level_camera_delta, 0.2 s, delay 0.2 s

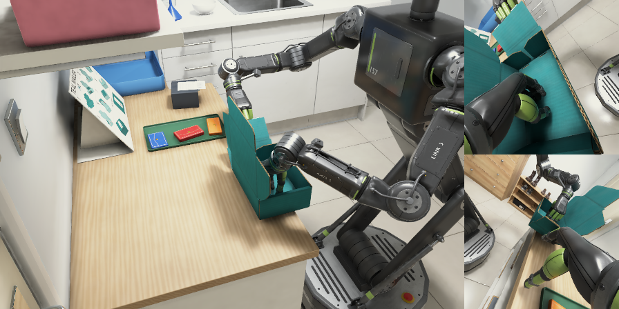R 28 734 1180, 8 97 -24, 28 -25 -93, 96, tips 19 -11 123, 21 102 126, 4 106 125, -13 107 121, -29 105 102. L 104 769 879, 4 99 -10, 45 -11 -89, 24, tips 15 -28 124, 21 -68 125, 4 -67 126, -13 -66 121, -27 -69 109. Base. Camera 1589, -2 59 81, 100 3 0

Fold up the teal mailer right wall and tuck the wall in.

R493492462472498491469t496521501i500485500m500479500r500480501l501486507 L505516497497500497511t500500500i501481502m500498502l500500500
